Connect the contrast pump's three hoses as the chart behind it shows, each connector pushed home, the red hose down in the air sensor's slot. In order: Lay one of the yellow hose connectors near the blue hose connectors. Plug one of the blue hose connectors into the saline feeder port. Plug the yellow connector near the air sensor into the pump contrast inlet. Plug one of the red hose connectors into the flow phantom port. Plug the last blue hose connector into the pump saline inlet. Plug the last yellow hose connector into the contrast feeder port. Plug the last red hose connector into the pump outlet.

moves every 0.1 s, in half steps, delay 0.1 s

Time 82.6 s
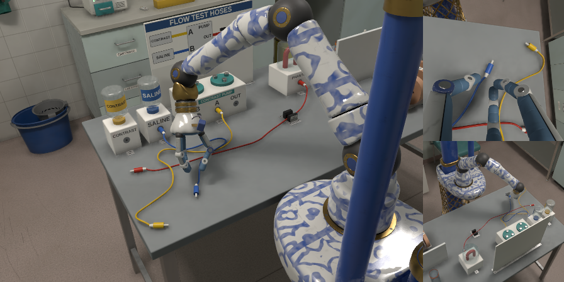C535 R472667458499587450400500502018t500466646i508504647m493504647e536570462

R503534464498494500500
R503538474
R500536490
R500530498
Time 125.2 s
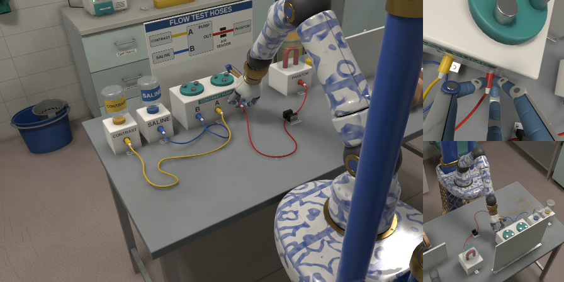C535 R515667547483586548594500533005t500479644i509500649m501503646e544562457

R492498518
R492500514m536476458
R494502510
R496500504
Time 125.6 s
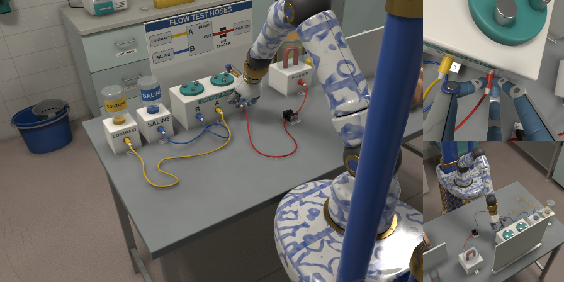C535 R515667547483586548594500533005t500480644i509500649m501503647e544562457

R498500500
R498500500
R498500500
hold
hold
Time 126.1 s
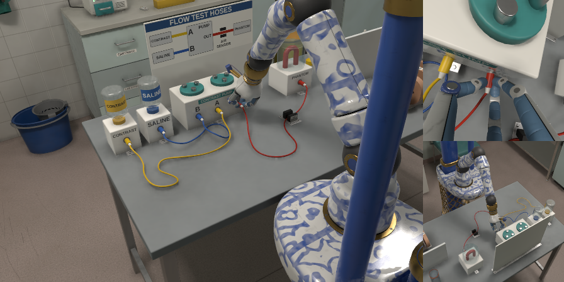C535 R515667546483586549595500533006t500479644i509500649m501503646e544561456

R494500502
R492500504
R490502508
R488504514
R488504516
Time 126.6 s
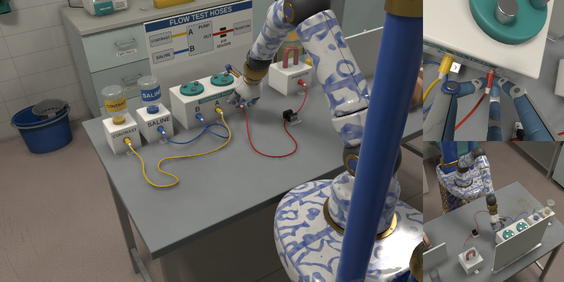C535 R515667546483586549595500532005t500480644i509500649m501503646e543562456

R485502520
hold
R492498514
hold
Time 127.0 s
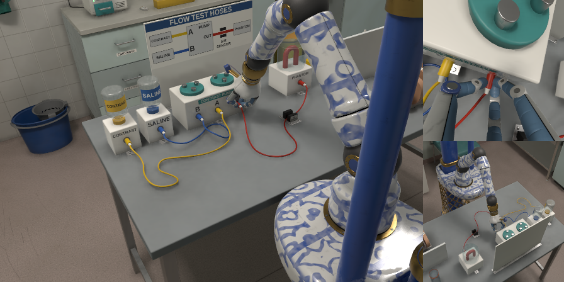C535 R514668547483586548594500533005t500480643i508501649m500503647e543562457

R492498514
R492496514
R492496512
R494498510
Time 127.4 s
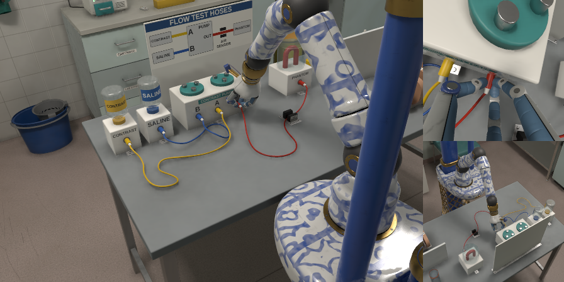C535 R514667547483586548594500533004t500480644i508501649m499503647e543562457

R496500506
R498500498
R502500492
hold
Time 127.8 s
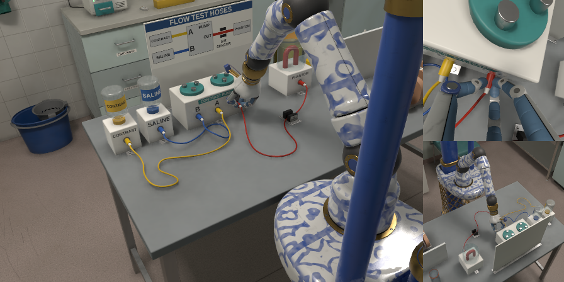C535 R514667547483586549595500533005t500480644i508500649m500503647e543562456

R500498494
R500498494
hold
Rt500510494i467486473m524484476
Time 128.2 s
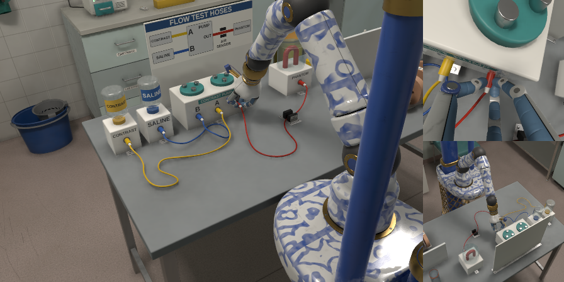C535 R515667547483585549595500532005t500479644i509500649m500502647e543561456

Rt500482499i499504498m493502500
Rt500484498m493502500
Rt500483498i498505498
Rt500495502
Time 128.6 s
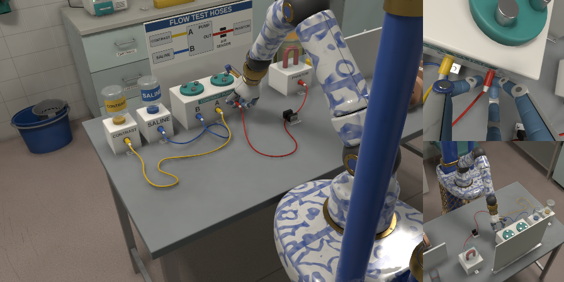C535 R515667546483586549595500532018t500465642i509503648m495504646e543561456

Rt500503504
hold
Rt500504502
Rt500502501
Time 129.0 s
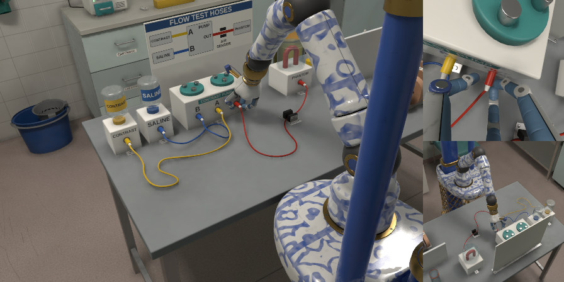C535 R515667546483586549595500533019t500465646i508504647m493504647e543561456

hold
hold
hold
R504488492
R508474484
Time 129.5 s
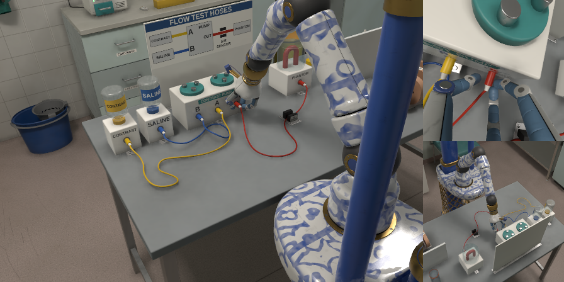C535 R515667546483586549595500533018t500466647i508504647m493504647e544561455

R515462474
R517456470
R519454467
R519456467
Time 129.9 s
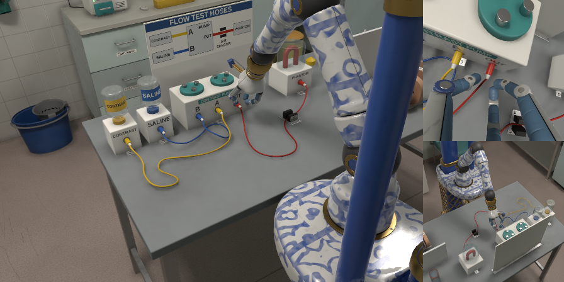C535 R518658540483585549594500533018t500466647i508504647m493504647e547554447

R515466472
R511476480
R506488490
hold
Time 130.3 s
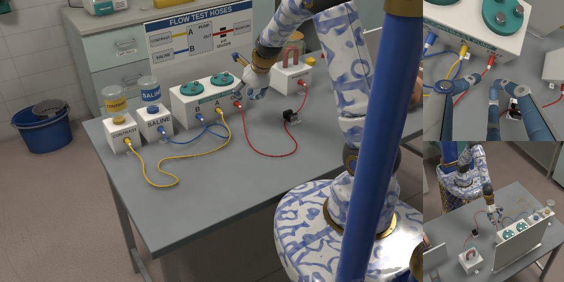C535 R521652535483585549595500533018t500466647i508504647m493504647e550551441

hold
hold
R506488490t500510500i511507500m488506500
R513478478t500505500i517510500m482510500
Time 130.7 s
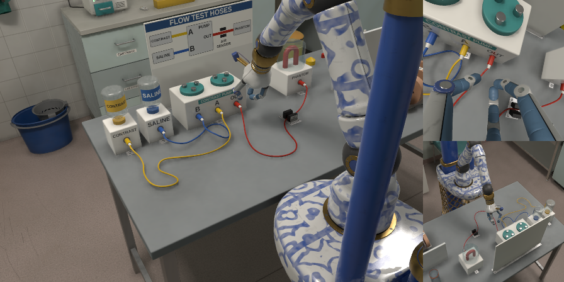C535 R521652535483586549595500533019t500469647i509505647m491505647e550550441

R521464463t500497500i521512500m479512500
R525454455t500487500i520511500m480511500
R529450451t500483500i518510500m482510500
R527454453t500483500i517510500m483510500
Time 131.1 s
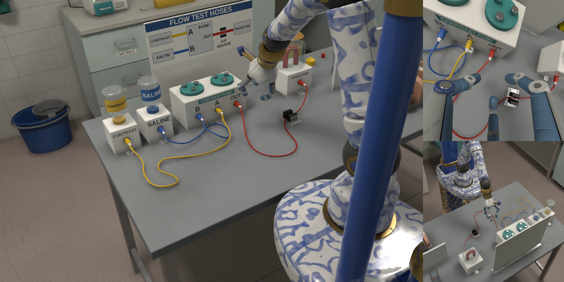C535 R526643526483585549595500533061t500460647i533519647m467519647e557545430

R521464463498502498500t500483500i516509500m484510500
R515476474t500483500i516509500m484510500
R506486488t500482499i516509499m484509499
Rt500483499i516509499m484509499
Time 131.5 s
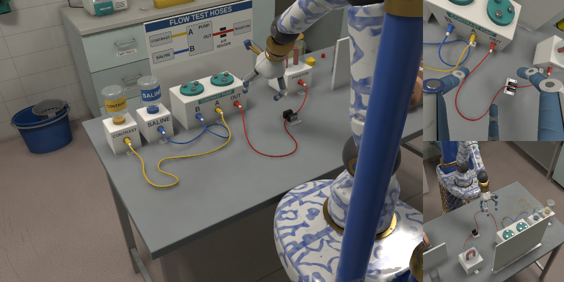C535 R529638520483586549595500532101t500441647i550529648m450529647e563543423

R500500500t500485500i516509499m484509499
Rt500486501i513508500m487508500
hold
Rt500495500i503502500
